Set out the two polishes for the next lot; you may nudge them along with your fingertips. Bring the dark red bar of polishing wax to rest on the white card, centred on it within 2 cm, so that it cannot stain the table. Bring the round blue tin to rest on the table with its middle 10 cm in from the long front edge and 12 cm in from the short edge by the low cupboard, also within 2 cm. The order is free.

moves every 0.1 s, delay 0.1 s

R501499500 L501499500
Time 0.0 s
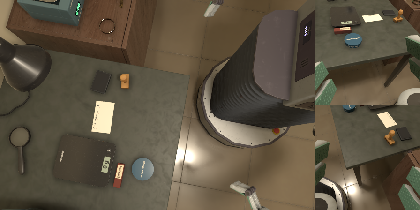C581 R527676356462568437427519565112e603701447 L550689208426551544530466589112e661723220

L495502502499500500500
L486507505497500499500
L475513508495500498500
L466518511493500498500
L461521512492499498500
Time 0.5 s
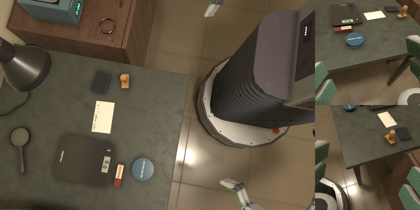C581 R527676356462568438427519565112e603701447 L540695211428556541529471591112e658722216

L459522513492499498500
L459522513492499498500
R502498501 L459522513492499498500
L459522513492499498500
L458522513492499498500
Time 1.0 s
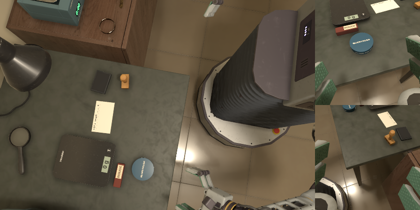C581 R527676356462568438427519565112e603701447 L517708217430564532527483595112e646719203

L458522513492500498500
L459521513492500498500
L461520512492499498500
L463518511492499498500
L468516510493499499500
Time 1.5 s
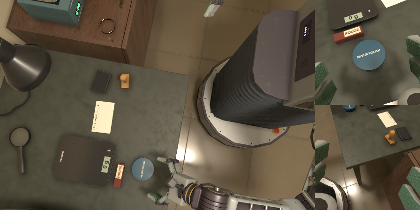C581 R527676356462568438427519565112e603700447 L495720224433571522526495596112e627714192

L474513508495500499500
L484507505497500500500
L494501502
hold
hold
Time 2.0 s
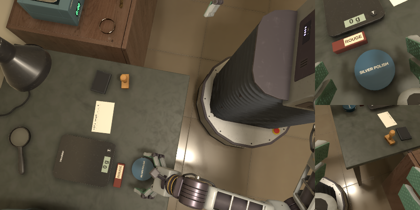C581 R527676356462568438427519565112e603700447 L488724226434573518526500597112e619712190

L501498501
hold
hold
L501497502
hold
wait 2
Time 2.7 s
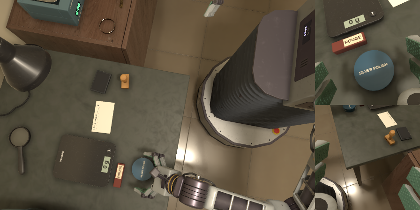C581 R527676356462568438427519565112e603701447 L488724226434573518526500597112e619712190

L498506502
L494515504
L491522505
L491523504
L494521503e496508507
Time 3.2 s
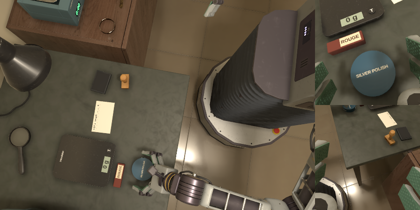C581 R527676356462568438427519565112e603701447 L484731228434573518526500597112e617713192

L497518502
L499512502
L499506501
L500502501
hold
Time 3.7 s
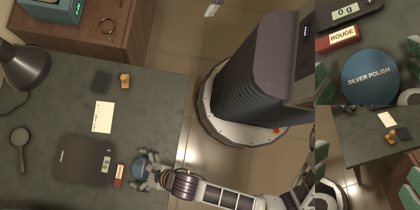C581 R527676356462568438427519565112e603701447 L482739228434573518526500597112e617716194

hold
L501498500500500500463
hold
hold
hold
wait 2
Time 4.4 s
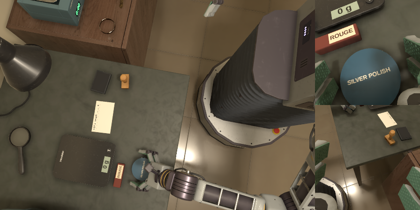C581 R527676356462568438427519565112e603701447 L482739228434573518526500597092e617716194

hold
hold
L501497501
L501492501
L501485501
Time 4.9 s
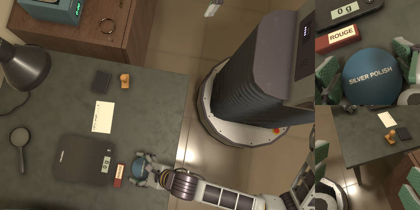C581 R527676356462568438427519565112e603701447 L482738229434573518526500597084e617715193

L502479503
L503478505
L502484505
L501493502
hold
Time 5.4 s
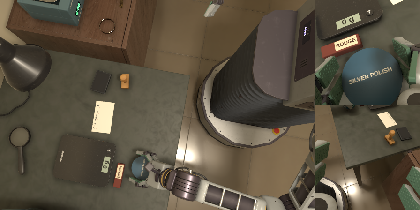C581 R527676356462568438427519565112e603701447 L483731230434573518526500597084e615714192

hold
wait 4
L502497500
hold
hold
hold
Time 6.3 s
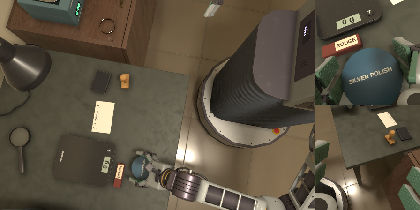C581 R527676356462568438427519565112e603701447 L483731230434573518526500597084e615714192

L504497513500502500500
L508495527500504500500
R501499501 L511493540499506500500
L513493547500507500500
L513495551500507500500
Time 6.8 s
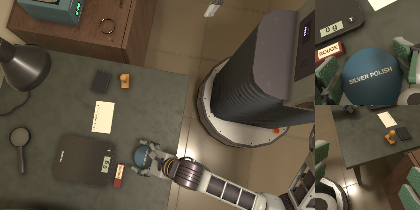C581 R527676356462568438427519565112e603701447 L487729245435573523533500594084e613714193

L514497551500508500500
L514497551500508500500
L514498551501508500500e486509511
L514498550501508500500e485510514
L515498551500509500500e483510515
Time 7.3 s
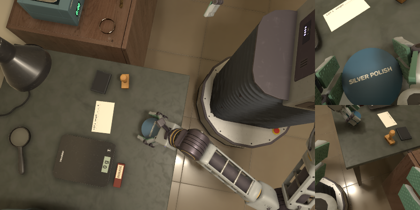C581 R527676356462568438427519565112e603701447 L494729271439573531546500589084e607718197

L514498550500508500500
L514499550501508499500
L513504545501506499500
L511511537500504500500
L508518524
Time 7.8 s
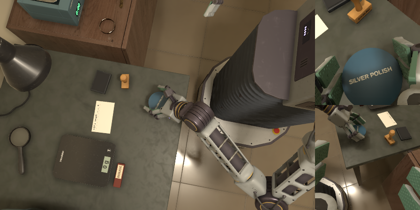C581 R527676356462568438427519565112e603701447 L500732296444574538556500583084e599724206

L505520512
L503517504
L501510501
L501504499
hold
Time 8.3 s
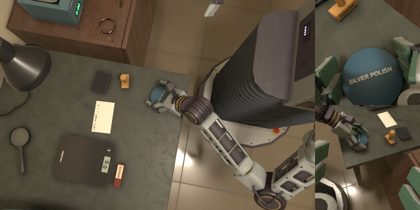C581 R527676356462568437427519565112e603701447 L501739299444573539557500582084e601725208

hold
hold
L501502499500500500524
hold
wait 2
L501498500
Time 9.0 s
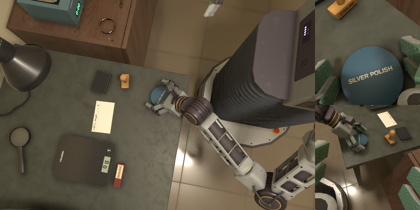C581 R527676356462568437427519565112e603701447 L501740299444573539557500582108e602725208

hold
hold
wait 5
L503487498500500500504
L504474494
L499465483500498501500e494494495
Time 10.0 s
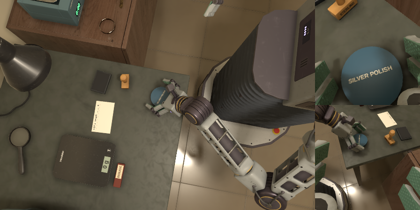C581 R527676356462568437427519565112e603701447 L502736298444573539557500582111e601724207

L493465471500495501500
L485477459500493501500
L479491452500492501500
L475500448500492501500
L474500448501492501500
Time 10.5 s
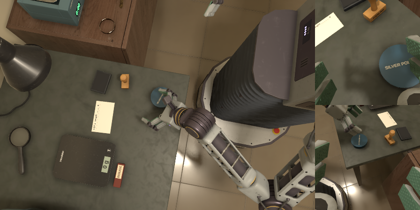C581 R527676356462568437427519565112e603701447 L496725282440572533549500587112e602720201

L475500448501492502500e507494492
L475500448500492502500e505496494
L475500449500492501500e501495495
L475499448500492501500e499495495
L476499449500492502500
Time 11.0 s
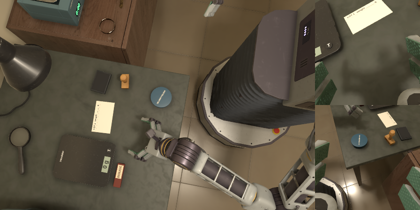C581 R527676356462568437427519565112e603701447 L482726255434571526536500593112e605717196

L476500450500492502500
L477499453500492502500
L479499456500493501500
L483499463499494501500
L487499472499495501500
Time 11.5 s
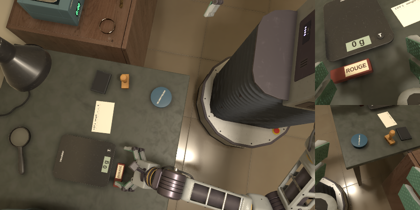C581 R527676356462568438427519565112e603701447 L468727227430569517523499597112e603713193

L494498485
L499497495
hold
hold
hold
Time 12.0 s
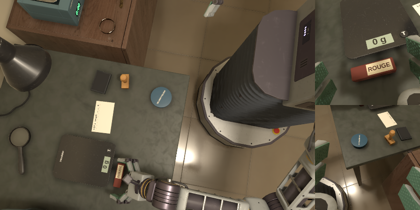C581 R527676356462568438427519565112e603701447 L465727221429569514519500598112e602713193

hold
L501498502
hold
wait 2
L495508502
L490518503
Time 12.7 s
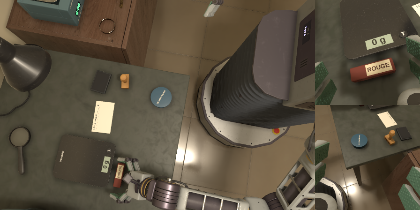C581 R527676356462568438427519565112e603701447 L465727221429569514519500598112e601713194

L489523504
L492520503
L496515502
L499508501
L500503501
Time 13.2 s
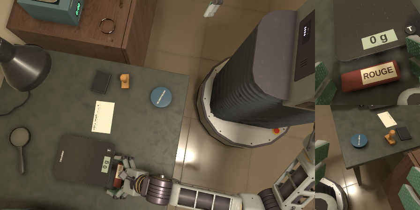C581 R527676356462568438427519565112e603701447 L460738222429569514519500598112e599715196

hold
hold
L501498500500500500467
hold
hold
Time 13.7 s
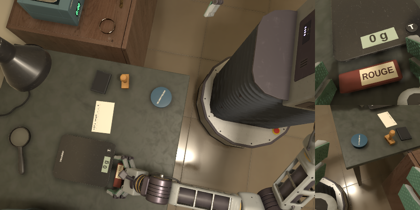C581 R527676356462568438427519565112e603701447 L460739222429569514519500598105e599715197

hold
hold
hold
L501497501
L501491501
L501484501e496500501
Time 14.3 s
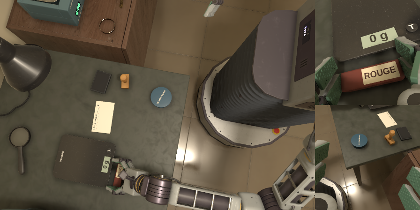C581 R527676356462568438427519565112e603701447 L460739222429569514519500598089e599715197

L500479503
L500478506
L500484504
hold
hold
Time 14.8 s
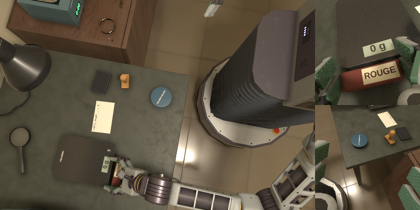C581 R527676356462568438427519565112e603701447 L459731224429569514519500598089e597714196

L497496512
L493494526500499500500
L489492538500497500500
L487492545500497501500
L486494548500498501500
